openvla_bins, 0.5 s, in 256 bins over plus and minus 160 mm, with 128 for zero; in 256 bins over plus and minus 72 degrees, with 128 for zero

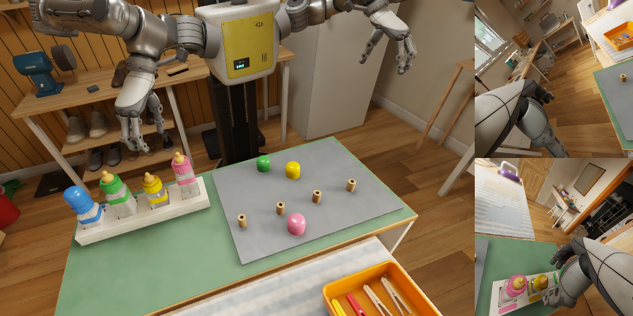R -207 -51 581, 9 75 66, -39 64 -67, 57, tips 13 14 134, 26 88 135, 7 87 135, -11 43 71. L 440 -286 735, 10 74 66, -66 -45 60, 104, tips 9 10 133, 25 -112 135, 7 -113 135, -11 -113 131. Base. Camera 1413, -9 -74 -66

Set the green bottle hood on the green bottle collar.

213 114 160 128 126 126 142 128 128 128 128 128 128 128 128 128 128 128 128 128 128 128 128 128 128 255 128 128 128 128 128 128 128 128 128 128 128 128 128 128 128
